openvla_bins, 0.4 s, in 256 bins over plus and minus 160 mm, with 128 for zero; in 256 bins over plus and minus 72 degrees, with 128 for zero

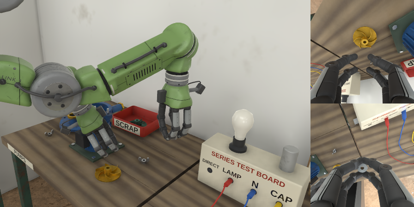R 49 84 770, -4 92 39, 50 36 -79, 0, tips 19 -3 146, 18 6 147, -18 5 146, -18 -4 146. L -143 137 868, 43 79 43, -19 -39 90, 23, tips 19 20 147, 18 -19 147, -18 -18 147, -18 19 147. Base. Camera 576, 4 -92 -39

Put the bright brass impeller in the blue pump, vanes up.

127 127 128 128 128 128 0 128 128 128 128 128 128 128 128 128 128 128 128 113 127 129 129 120 124 67 128 128 128 128 128 128 128 128 128 128 128 128 128 128 128
